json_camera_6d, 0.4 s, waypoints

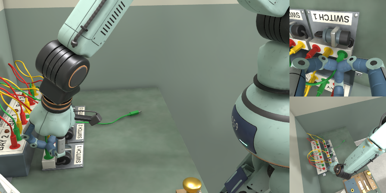R -228 118 761, -31 69 65, -37 54 -75, 1, tips 0 -8 132, 6 4 129, -8 7 133. Base. Camera 483, 0 -91 -42
{"arm": {"position": [-0.228, 0.118, 0.761], "rotation": [0.877, 0.472, -0.090, -0.369, 0.543, -0.755], "gripper": 0.001, "thumb": [0.000, -0.008, 0.132], "index": [0.006, 0.004, 0.129], "middle": [-0.008, 0.007, 0.133]}, "base": [0.000, 0.000, 0.000]}

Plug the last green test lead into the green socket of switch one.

{"arm": {"position": [-0.227, 0.126, 0.766], "rotation": [0.878, 0.471, -0.088, -0.369, 0.549, -0.750], "gripper": 0.000, "thumb": [0.000, 0.002, 0.126], "index": [-0.001, 0.000, 0.124], "middle": [0.006, -0.003, 0.122]}, "base": [0.000, 0.000, -0.001]}
